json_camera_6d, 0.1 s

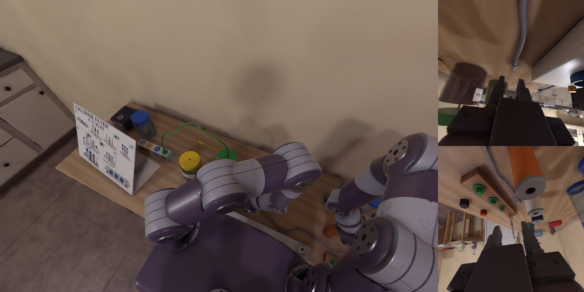R 484 346 603, 53 79 30, 66 -61 45, 44. L 65 228 787, -64 16 76, -43 74 -52, 28. Base. Camera 829, 0 -58 -81
{"right": {"position": [0.484, 0.346, 0.603], "rotation": [-0.537, 0.039, 0.843, 0.656, -0.609, 0.447], "gripper": 0.044}, "left": {"position": [0.065, 0.228, 0.787], "rotation": [0.642, 0.652, 0.403, -0.429, 0.741, -0.516], "gripper": 0.028}, "base": [0.000, 0.000, 0.000]}

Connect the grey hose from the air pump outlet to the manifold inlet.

{"right": {"position": [0.484, 0.346, 0.603], "rotation": [-0.537, 0.040, 0.843, 0.656, -0.608, 0.447], "gripper": 0.044}, "left": {"position": [0.065, 0.242, 0.806], "rotation": [0.644, 0.652, 0.400, -0.430, 0.741, -0.515], "gripper": 0.028}, "base": [0.000, 0.000, 0.000]}
